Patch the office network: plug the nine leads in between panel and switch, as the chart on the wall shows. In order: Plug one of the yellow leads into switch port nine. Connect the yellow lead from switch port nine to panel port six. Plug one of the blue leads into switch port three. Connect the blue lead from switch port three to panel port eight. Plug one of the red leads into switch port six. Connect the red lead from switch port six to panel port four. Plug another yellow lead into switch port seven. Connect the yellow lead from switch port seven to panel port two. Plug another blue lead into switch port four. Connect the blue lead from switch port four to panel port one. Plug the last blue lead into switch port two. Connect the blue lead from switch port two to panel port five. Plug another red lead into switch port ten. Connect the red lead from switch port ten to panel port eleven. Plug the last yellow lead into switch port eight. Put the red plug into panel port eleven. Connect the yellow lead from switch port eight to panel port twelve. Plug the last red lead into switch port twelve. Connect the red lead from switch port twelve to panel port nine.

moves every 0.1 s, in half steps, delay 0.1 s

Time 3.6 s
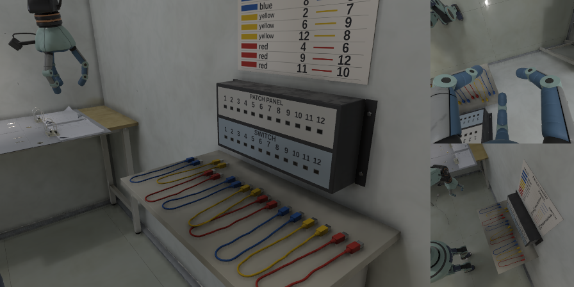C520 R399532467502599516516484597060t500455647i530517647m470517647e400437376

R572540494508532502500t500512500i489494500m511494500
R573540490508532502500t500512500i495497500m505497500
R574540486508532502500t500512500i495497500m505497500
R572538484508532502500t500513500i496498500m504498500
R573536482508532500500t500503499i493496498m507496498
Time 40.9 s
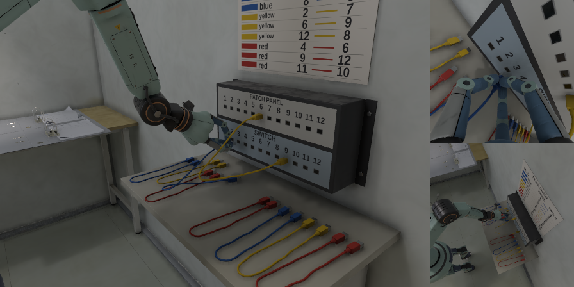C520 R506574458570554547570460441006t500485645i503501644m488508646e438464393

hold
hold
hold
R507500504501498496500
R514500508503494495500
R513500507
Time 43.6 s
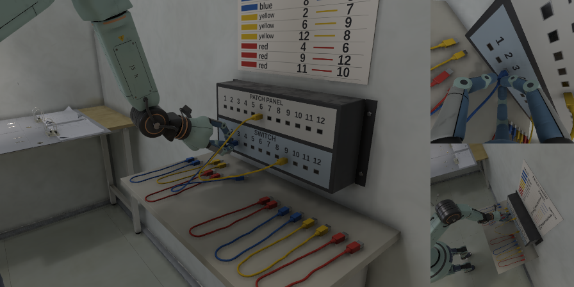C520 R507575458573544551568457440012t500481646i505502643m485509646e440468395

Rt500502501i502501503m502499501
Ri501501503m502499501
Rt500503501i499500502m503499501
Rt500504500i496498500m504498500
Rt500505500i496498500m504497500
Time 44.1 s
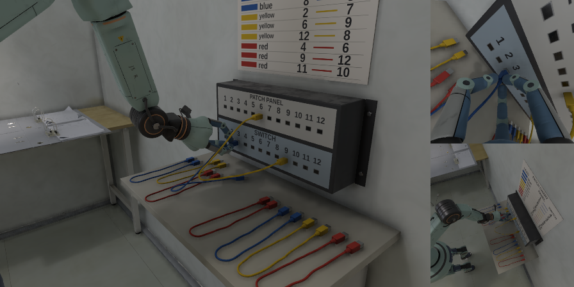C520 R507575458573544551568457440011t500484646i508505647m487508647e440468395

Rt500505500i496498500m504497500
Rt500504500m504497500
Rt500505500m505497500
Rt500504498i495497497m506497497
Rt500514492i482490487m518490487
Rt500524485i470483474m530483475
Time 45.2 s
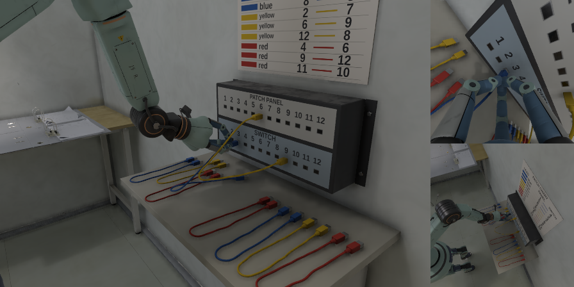C520 R507575458573545551568457440000t500492645i502502646m492503646e440468395

R521498516t500514492i481488485m520490486
R521500516t500510495i486491490m515493491
R519498515502500499500t500505497i491494494m510496495
R521498516t500504498i493495496m508497496
R517502515m509497496
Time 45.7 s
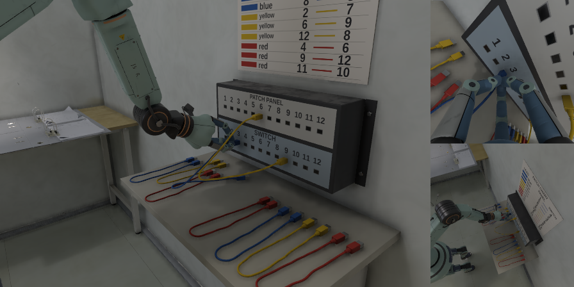C520 R508574459573545551568457440000t500491646i502502646m491503646e440468395

R508502508t500503499i497498498m506498498
R498504501t500498500i504502499m501502499
R496504499t500494501i510505500m496504501
R496504499t500494501i510505500
R498502499t500495501m495503501
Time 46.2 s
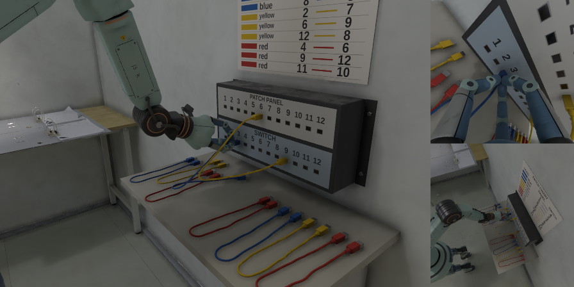C520 R508574459574544551568457440007t500487646i508505646m490506646e440468395

Rt500498500
R498498499t500496500i504503500m496502500
R487490488
R469484477499500502500
R455500466492504506500
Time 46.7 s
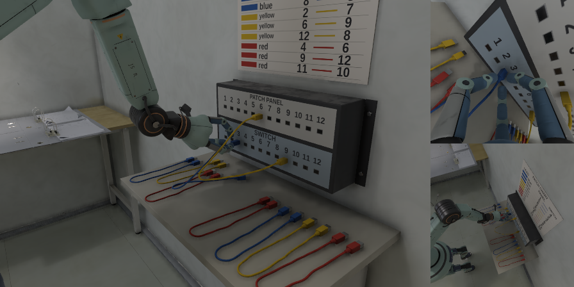C520 R506573457574544552568457440020t500481647i515509646m484509647e440467394

R449524458486508513500
R454554461480510520500
R468574471477512523500
R494574490482514522500
R520556511489516520500
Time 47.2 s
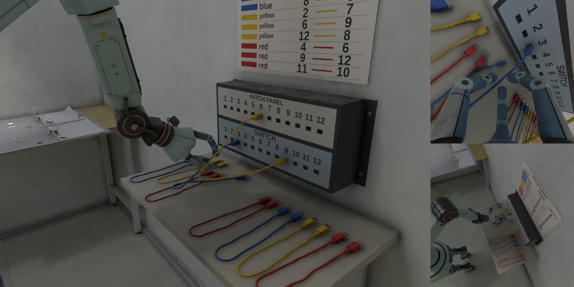C520 R495585448569562538569459441022t500481647i516510646m483509647e436465395

R530532520496514514500
R528510520502510507500
R518500511
hold
hold
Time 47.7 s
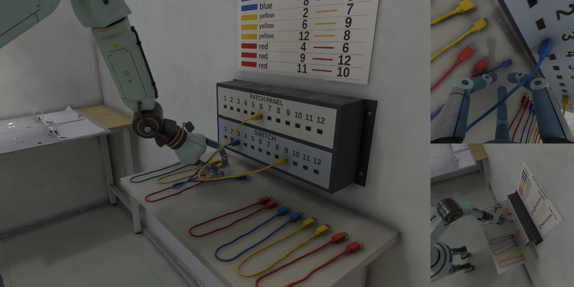C520 R501591452567568530567463435022t500481647i516510646m483509647e439471398

hold
R497482487500506500500t500506500i496497500m505498500
R494464476498514501500
R495466480498524501500t500506500m505497500
R497482495498528501500t500506500i496497500m505497500
R504512526499528502500t500504500i496498500m504497500
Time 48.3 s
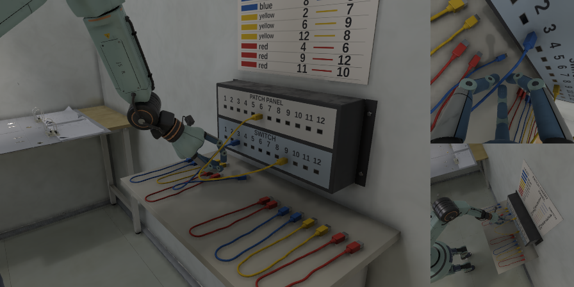C520 R500586448569569523560463429013t500487647i513507646m487508647e436466397

R508538550501524504500t500501499i499500500m502499499
R504542547501518504500t500505497i494496497m507496496
R502530532501512502500t500501500i498499500m501499500
R500514516t500500501
Ri500499501
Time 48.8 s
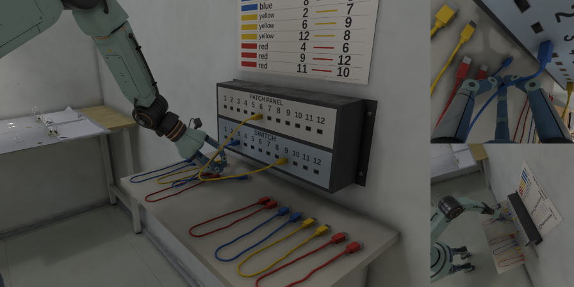C520 R501593456570571509546465419001t500492645i508505646m493504645e435477405

R502502501500500500500
hold
Ri499498500
hold
hold
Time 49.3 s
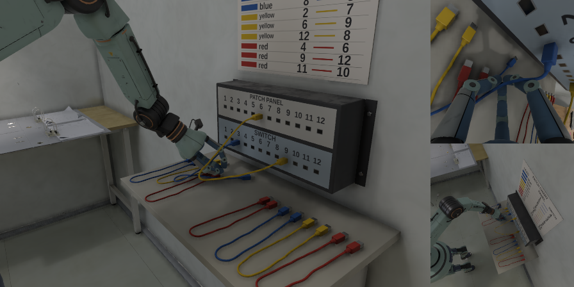C520 R501593457570571509546465418003t500490647i508505647m492504647e435478406

R509506498
R520518495
R526526496
R521526497i501499500
R515522498
R508518500
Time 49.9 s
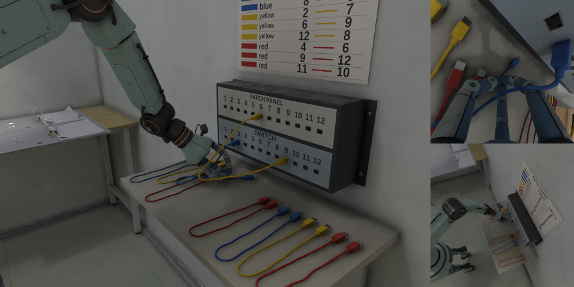C520 R505598456570571509546465418002t500490647i508504647m492504647e438482406

R504514501
hold
Ri500500499
R500504500498500499500
Ri500501499
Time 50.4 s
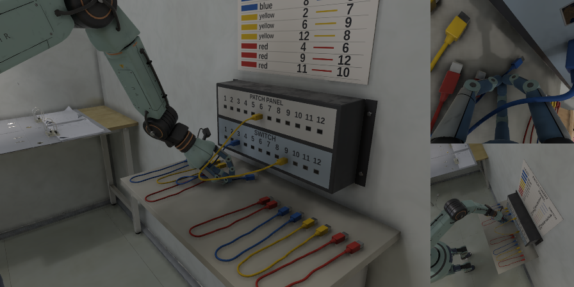C520 R507600456570571509546465418002t500492646i508504647m492504647e439484407

hold
Rt500498501
hold
R496502501498506499500t500497501
R488504505498520499500i500500501
R481504509498530499500
R476504512499532502500t500497501
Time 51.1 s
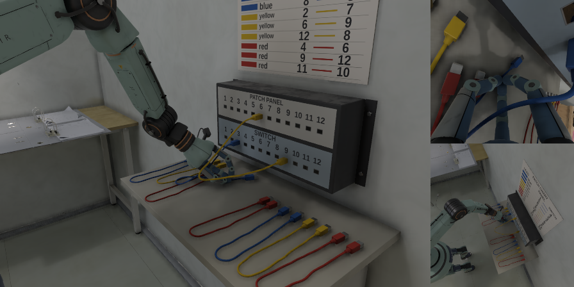C520 R506600456571571504540464416002t500492646i508505646m492505647e438485408

R476504512499528502500t500496501
R477502510i500499500
R479502509498504499500t500490501i505502500m495503500
R488504505t500489502i506503500
R495504503t500489502i506503500m496503500
